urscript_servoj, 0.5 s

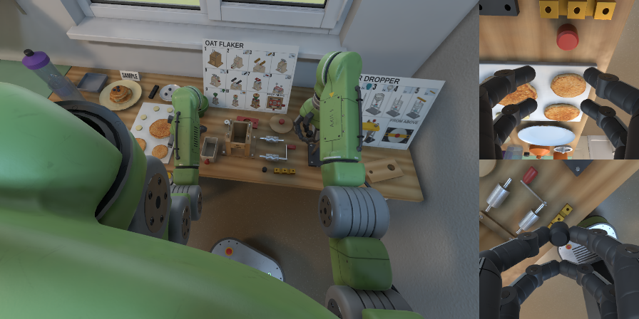R joints -25 12 69 29 124 143 -98, 542 14 994, 0 0 -100, -41 -91 0, 13, tips 19 -14 146, 18 15 146, -18 6 142, -18 -6 142. L joints 28 3 13 96 105 137 112, 394 470 856, -12 35 -93, -94 -34 0, 46, tips 18 31 146, 18 -31 146, -18 -31 146, -18 31 146. Torso joints 739. Base. Head 27 62. Camera 90 31 1566, 42 21 -88, 46 -89 0
servoj([-0.4276, 0.2159, 1.2120, 0.5041, 2.1586, 2.5032, -1.7071]) # right
rq_move(228) # right
set_thumb([0.019, -0.014, 0.146]) # right
set_index([0.018, 0.015, 0.146]) # right
set_middle([-0.018, 0.006, 0.142]) # right
set_ring([-0.018, -0.006, 0.142]) # right
servoj([0.4882, 0.0610, 0.2260, 1.6787, 1.8321, 2.3986, 1.9493]) # left
rq_move(163) # left
set_thumb([0.018, 0.031, 0.146]) # left
set_index([0.018, -0.031, 0.146]) # left
set_middle([-0.018, -0.031, 0.146]) # left
set_ring([-0.018, 0.031, 0.146]) # left
set_torso([0.739])
set_base([0.000, 0.000, 0.0000])
set_head([0.4751, 1.0823])

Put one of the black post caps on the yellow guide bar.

servoj([-0.3043, 0.5294, 1.0481, 0.3429, 2.1690, 2.4774, -1.8045]) # right
rq_move(255) # right
set_thumb([0.019, 0.002, 0.139]) # right
set_index([0.018, -0.007, 0.136]) # right
set_middle([-0.018, -0.005, 0.137]) # right
set_ring([-0.018, 0.006, 0.137]) # right
servoj([0.4895, 0.0590, 0.2270, 1.6810, 1.8319, 2.3993, 1.9475]) # left
set_base([0.000, 0.000, 0.0003])
